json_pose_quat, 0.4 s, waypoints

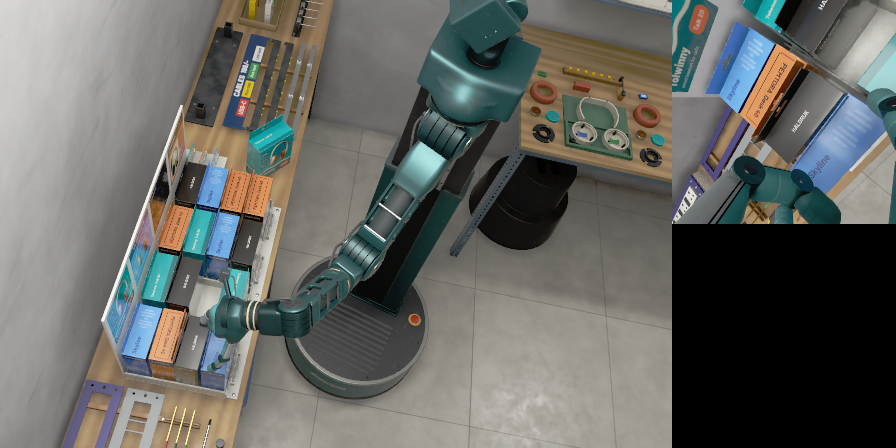R 599 -289 236, 15 -51 -85, -24 81 -53, 111, tips 0 28 102, 71 41 152, -71 41 152. Base. Camera 1040 0 1594, -52 -9 -85, -41 90 15
{"arm": {"position": [0.599, -0.289, 0.236], "rotation": [0.039, -0.140, 0.951, -0.274], "gripper": 0.111, "thumb": [0.000, 0.028, 0.102], "index": [0.071, 0.041, 0.152], "middle": [-0.071, 0.041, 0.152]}, "base": [0.000, 0.000, 0.000]}

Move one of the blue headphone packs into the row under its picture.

{"arm": {"position": [0.602, -0.289, 0.222], "thumb": [0.000, 0.026, 0.099], "middle": [-0.070, 0.041, 0.153]}}
